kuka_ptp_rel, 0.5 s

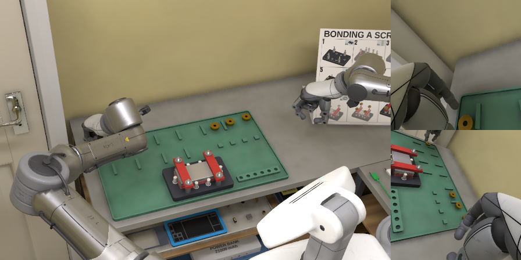R joints 97 89 -94 117 107 -42 -2, 610 -326 998, 0 0 -100, 71 71 0, 11, tips 17 32 122, 18 70 124, 7 47 80, -11 44 71. L joints 89 53 -97 95 56 -72 103, 773 239 897, 2 1 -100, -86 -51 -2, 21, tips 14 -25 134, 16 -77 135, 7 -47 80, -11 -44 72. Torso joints 628. Base. Camera -352 408 2049, 67 -27 -69, -33 -94 5

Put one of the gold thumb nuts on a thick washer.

R: GRIP(10.8)
L: PTP_REL {A1 -1.66, A2 -0.68, A3 -0.23, A4 -0.75, A5 -1.59, A6 0.83, A7 0.72}
L: GRIP(18.6)
L: SET_thumb({thumb_x 0.8, thumb_y -2.2, thumb_z 0.0})
L: SET_index({index_x 0.2, index_y 2.6, index_z 0.1})
